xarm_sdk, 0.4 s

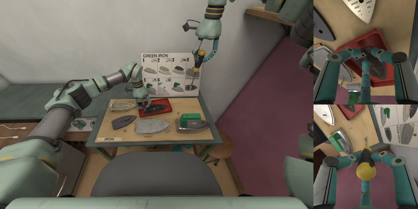R 595 -205 336, 0 0 -100, 61 -79 0, 25, tips 0 -20 144, 18 10 144, -17 10 144. L 556 82 45, -13 -12 -98, 97 21 -16, 25, tips 0 22 147, 17 -10 146, -17 -9 147. Base. Camera 107 -1 559, 67 0 -75, 0 -100 0
right.set_servo_cartesian([594.8, -204.6, 335.8, -179.9, 0.2, 37.7])
right.set_gripper_position(147)
right.move_thumb(0.0, -20.1, 144.5)
right.move_index(18.3, 10.0, 143.9)
right.move_middle(-17.1, 10.0, 144.3)
left.set_servo_cartesian([556.2, 82.2, 45.2, -170.9, 5.3, 103.0])
left.set_gripper_position(148)
left.move_thumb(0.0, 21.9, 146.9)
left.move_index(17.3, -10.1, 146.2)
left.move_middle(-16.9, -9.5, 146.7)
base.move(0.0, 0.0, 0.0)

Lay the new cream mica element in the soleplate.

right.set_servo_cartesian([593.9, -204.5, 336.6, -180.0, 0.1, 37.7])
right.set_gripper_position(57)
right.move_thumb(-1.0, 0.9, 133.5)
right.move_index(-19.6, -6.1, 113.8)
right.move_middle(20.7, -5.1, 115.4)
left.set_servo_cartesian([566.9, 162.1, 68.0, -174.0, 3.6, 98.6])
left.set_gripper_position(183)
left.move_thumb(0.0, 22.8, 146.9)
left.move_index(19.8, -11.9, 146.4)
left.move_middle(-20.3, -11.7, 146.7)
base.move(0.1, -0.2, 0.0)
